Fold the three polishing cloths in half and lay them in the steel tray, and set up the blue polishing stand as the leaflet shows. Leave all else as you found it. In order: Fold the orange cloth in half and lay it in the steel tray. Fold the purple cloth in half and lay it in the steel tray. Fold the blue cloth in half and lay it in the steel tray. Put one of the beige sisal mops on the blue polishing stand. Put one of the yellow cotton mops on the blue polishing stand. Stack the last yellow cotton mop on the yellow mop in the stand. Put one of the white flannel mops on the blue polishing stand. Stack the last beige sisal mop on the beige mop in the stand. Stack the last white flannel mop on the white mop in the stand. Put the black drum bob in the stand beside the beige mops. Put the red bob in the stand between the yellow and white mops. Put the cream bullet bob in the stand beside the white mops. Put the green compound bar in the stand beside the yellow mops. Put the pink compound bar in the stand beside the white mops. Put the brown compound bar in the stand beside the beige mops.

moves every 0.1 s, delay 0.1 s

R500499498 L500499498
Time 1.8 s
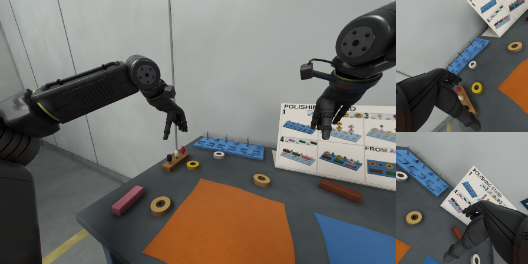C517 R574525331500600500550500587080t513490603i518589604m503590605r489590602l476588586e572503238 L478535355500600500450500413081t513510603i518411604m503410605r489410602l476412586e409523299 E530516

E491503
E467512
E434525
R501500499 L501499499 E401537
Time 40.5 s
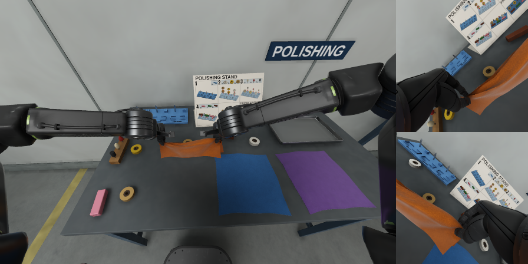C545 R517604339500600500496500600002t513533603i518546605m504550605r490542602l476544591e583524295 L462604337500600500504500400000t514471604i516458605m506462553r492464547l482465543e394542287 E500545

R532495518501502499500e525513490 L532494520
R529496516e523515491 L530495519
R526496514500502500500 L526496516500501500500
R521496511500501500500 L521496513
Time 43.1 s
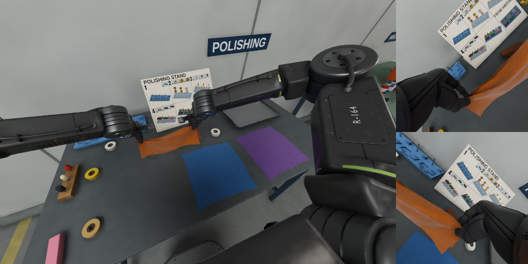C545 R483601354500600500459500591002t513533603i518546605m504550605r490542602l476544591e564531324 L432602332500600500540500409000t514471604i516458605m506462553r492464547l482465543e389540257 E477545

E435501
hold
hold
hold
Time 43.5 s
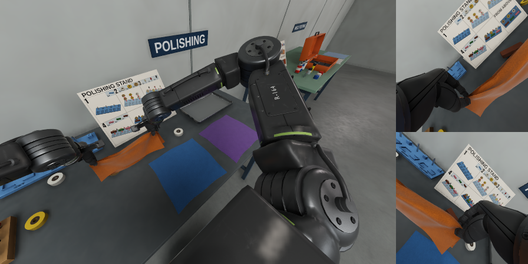C545 R448601345500600500435500576002t513533603i518546605m504550605r490542602l476544591e534531338 L406601309500600500564500423000t514471604i516458605m506462553r492464547l482465543e385540226 E460545

hold
hold
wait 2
B500497500
B501492500
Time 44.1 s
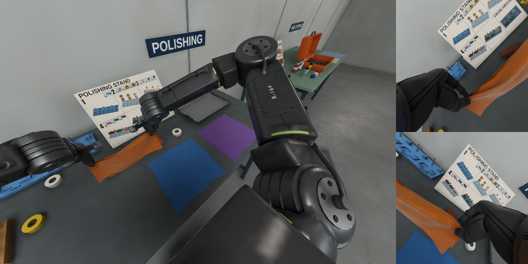C545 R447601345500600500435500576002t513533603i518546605m504550605r490542602l476544591e534531338 L405601309500600500565500424000t514471604i516458605m506462553r492464547l482465543e385540225 E460545

B502485501
B503478501
B503471501
B504465501
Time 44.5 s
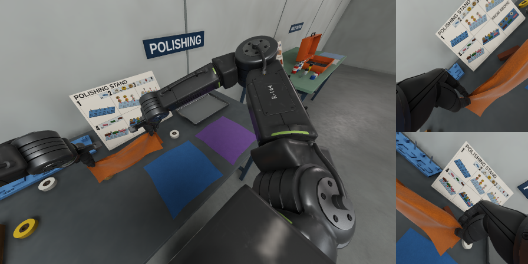C545 R448601345500600500435500576002t513533603i518546605m504550605r490542602l476544591e533531338 L406602309500600501565500424000t514471604i516458605m506462553r492464547l482465543e385540225 E460545

B505459502
B505453502
B506448502
B506443502
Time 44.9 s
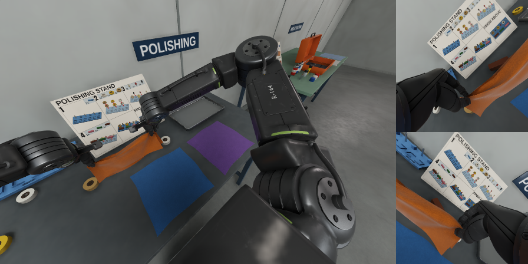C545 R447601345500600500435500576002t513533603i518546605m504550605r490542602l476544591e532531337 L406602309500600501565500424000t514471604i516458605m506462553r492464547l482465543e384540223 E460545

R502500501 B507440503
B507437503
B508434503
B508432502
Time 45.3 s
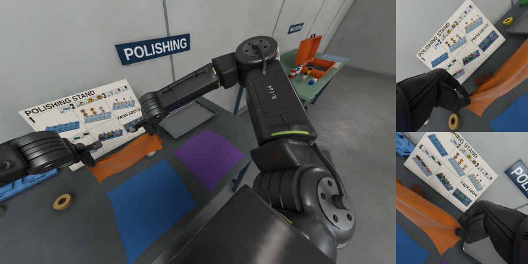C545 R447601345500600500435500576002t513533603i518546605m504550605r490542602l476544591e531531336 L405601309500600500565500424000t514471604i516458605m506462553r492464547l482465543e383540223 E460545

B508431502
B508430503
B508430503
B507432503
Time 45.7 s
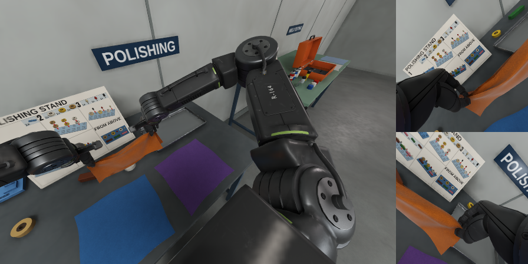C545 R447602345500600500435500576002t513533603i518546605m504550605r490542602l476544591e531531336 L405601309500600500565500424000t514471604i516458605m506462553r492464547l482465543e383540222 E460545

B507434503
B508436503
B507438502
L499500499 B506442502
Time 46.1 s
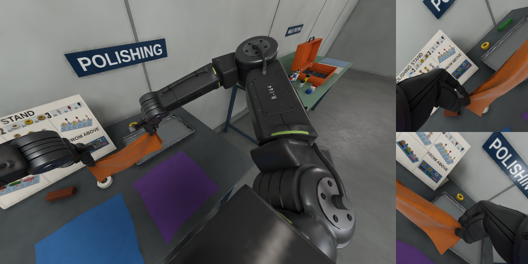C545 R447601345500600500435500576002t513533603i518546605m504550605r490542602l476544591e531531336 L405601309500600500565500424000t514471604i516458605m506462553r492464547l482465543e383540223 E460545

B506447502
L500499497500500500500 B506452502
B505457502
B504463502
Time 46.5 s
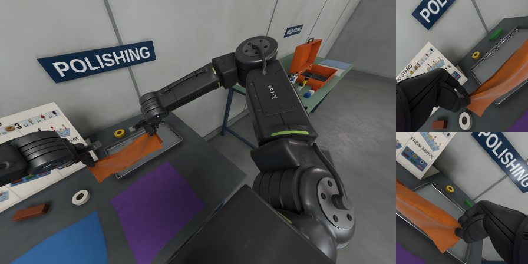C545 R447601344500600500435500576002t513533603i518546605m504550605r490542602l476544591e531531336 L405601308500600500565500424000t514471604i516458605m506462553r492464547l482465543e383540223 E460545

B504470501
B503476501
B502483501
B501490500
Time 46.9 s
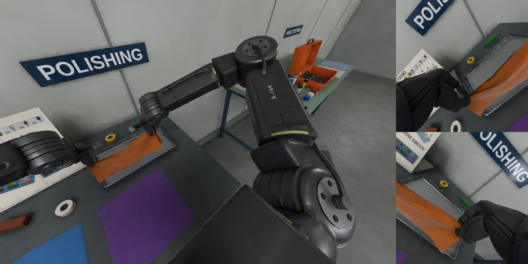C545 R447602344500600500435500576002t513533603i518546605m504550605r490542602l476544591e532531337 L405601308500600500565500424000t514471604i516458605m506462553r492464547l482465543e384540224 E460545

hold
hold
hold
hold
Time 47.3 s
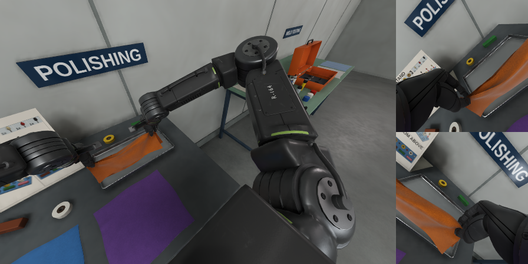C545 R447601345500600500435500576002t513533603i518546605m504550605r490542602l476544591e533531339 L405601309500600500565500424000t514471604i516458605m506462553r492464547l482465543e385540225 E460545

E505500
E526501
E558504
E590507
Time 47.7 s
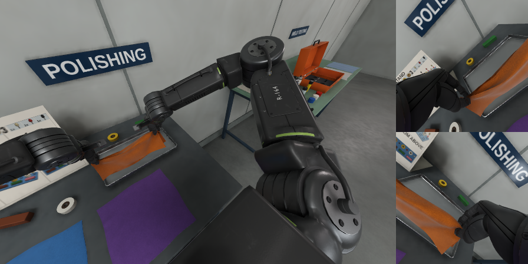C545 R454601347500600500439500579002t513533603i518546605m504550605r490542602l476544591e539531336 L410601313500600500561500421000t514471604i516458605m506462553r492464547l482465543e385540231 E463545

E612509
E617509
E603507
E572505
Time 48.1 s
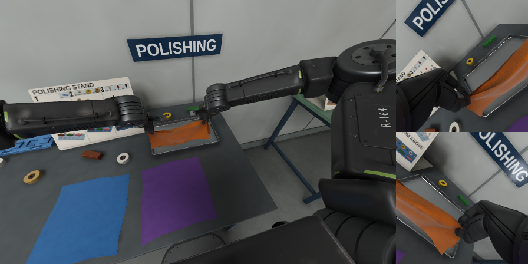C547 R510601355500600500480500598002t513533603i518546605m504550605r490542602l476544591e583530308 L456601344500600500520500402000t514471604i516458605m506462553r492464547l482465543e398539280 E489547

hold
hold
hold
hold
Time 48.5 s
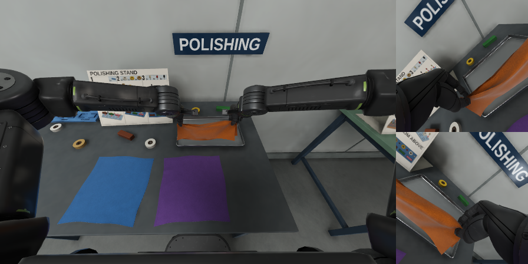C548 R534600351500600500499500600002t513533603i518546605m504550605r490542602l476544591e596530291 L478600350500600500501500400000t514471604i516458605m506462553r492464547l482465543e409539298 E500548

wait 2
R500499500 L500499500
R501500506501500500500 L501500506501500500500
R503501513503500500500 L503501513503500500500
R505503523504500500500 L505503523504500500500
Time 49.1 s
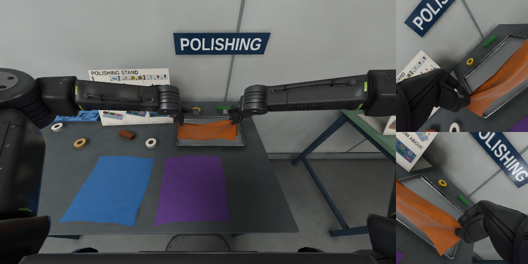C548 R534600352500600501499499600002t513533603i518546605m504550605r490542602l476544591e596530291 L479600351500600501501501400000t514471604i516458605m506462553r492464547l482465543e410539299 E500548

R506504531506500500500 L506504531506500500500
R507504535506500500500 L507504535507500500500
R508504537507500500500e490508510 L507504536507499500500e518507509
R508504536507500500500 L507504536507499500500e520507509
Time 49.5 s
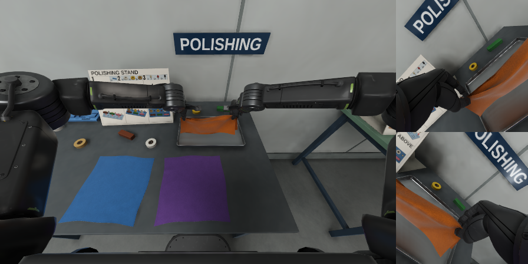C548 R536602363500600506499494600002t513533603i518546605m504550605r490542602l476544591e594533293 L481602362500600507501507400000t514471604i516458605m506462553r492464547l482465543e414541301 E500548

R507503536508499500500 L507504536508500500500e521508509
R507504536508500500500 L506505536508500500500
R506506537508500500500 L505506537508500500500
R504508537508500500500 L504507537508500500500
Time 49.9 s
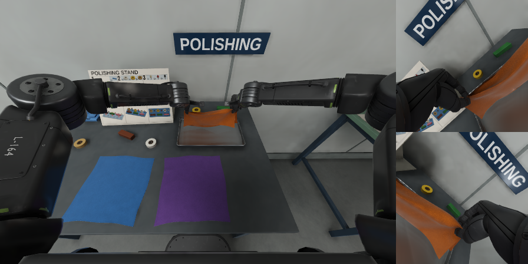C548 R539604376500599515498485599002t513533603i518546605m504550605r490542602l476544591e591536296 L483604375499599514501514401000t514471604i516458605m506462553r492464547l482465543e421544304 E500548

R502509536507500500500 L503509536507500499500
R501509533506500500500 L501509533507500499500
R500508529506500500500e481513512 L500509529506500500500i501514494
R500507523505500500500 L499507523505500500500
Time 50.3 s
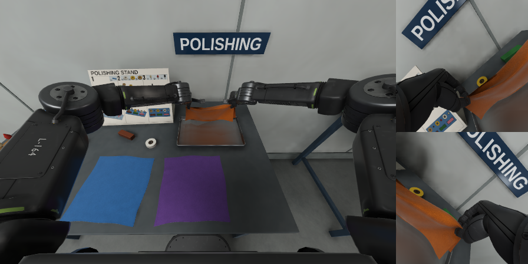C548 R540607389500598521498479598002t513533603i518546605m504550605r490542602l476544591e585541300 L484607388500598521502521402000t514471604i516458605m506462553r492464547l482465543e428549307 E500548

R500506517504500500500 L499506517504500500500t501485495
R499506509503500500500 L499506509
R499508503 L500508502502500500500i503515494
R499511498 L500512498e505506501
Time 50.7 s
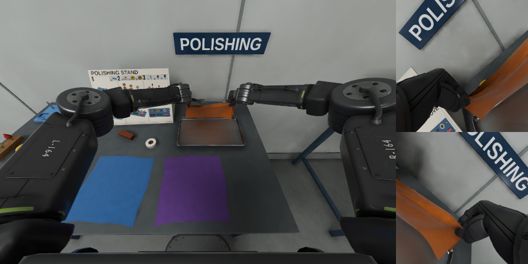C548 R539610395500597525498475597002t513533603i518546605m504550605r490542602l476544591e581545303 L484610394500597525501525403000t512471604i514458605m506462553r492464547l482465543e432553308 E500548

R500515495 L499515495t502483494i503515493
R500517494 L499517494t502481494i503516493
R500518492 L499517492
R499517491502500500500 L499517491502500500500
